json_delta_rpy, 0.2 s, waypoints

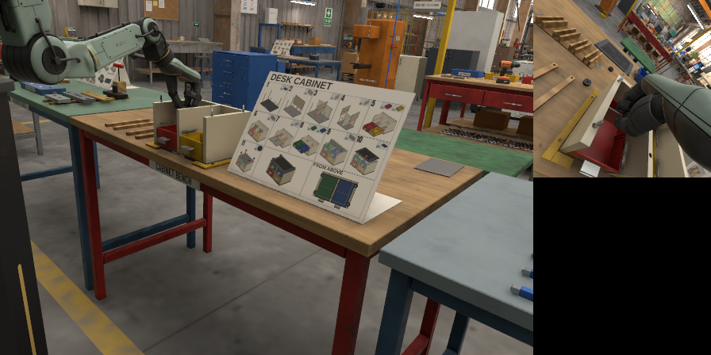R 580 -185 980, -1 -10 -99, 82 -58 5, 0, tips 19 46 148, 30 63 149, 7 64 149, -14 52 67. Base. Camera -651 -597 1233, 93 11 -34, 13 -99 6

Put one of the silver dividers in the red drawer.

{"arm": {"position": {"x": 0.6, "y": -0.1, "z": -5.1}, "rotation": {"roll": -0.3, "pitch": -0.5, "yaw": -0.6}, "thumb": {"thumb_x": 0.5, "thumb_y": 11.3, "thumb_z": -4.0}, "index": {"index_x": -1.3, "index_y": -6.2, "index_z": -2.5}, "middle": {"middle_x": 0.0, "middle_y": -5.6, "middle_z": -3.2}, "ring": {"ring_x": 0.0, "ring_y": -0.9, "ring_z": -0.1}}, "base": {"forward": -0.1, "left": 0.0, "turn_left": 0.0}}
